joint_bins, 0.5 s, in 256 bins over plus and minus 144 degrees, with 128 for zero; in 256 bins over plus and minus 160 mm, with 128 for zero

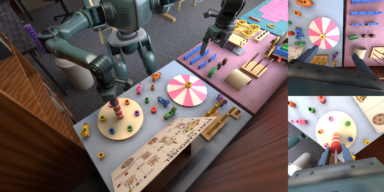R joints 101 44 -95 77 -83 94 -39, 543 -285 199, 0 0 -100, 95 -31 0, 35. L joints 115 40 -103 80 108 -97 39, 522 240 276, 0 0 -100, 0 100 0, 110. Torso joints 324. Base. Camera 926 -291 750, -52 20 -83, 41 91 -3

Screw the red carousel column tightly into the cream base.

129 128 126 128 129 127 184 0 128 128 128 128 128 128 128 255 128 128 128 128
